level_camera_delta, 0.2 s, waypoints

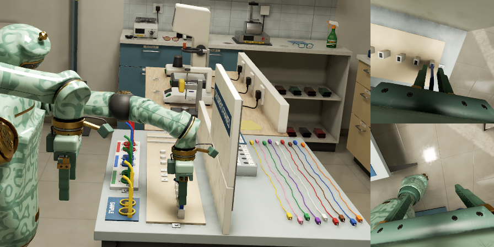R -226 523 1271, 0 100 0, 6 0 -100, 110. L 36 688 1617, 3 100 0, 6 -1 -100, 26. Base. Camera 751, 2 28 96, 100 -6 0

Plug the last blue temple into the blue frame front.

R499500500 L500501500500500500474 B500500500
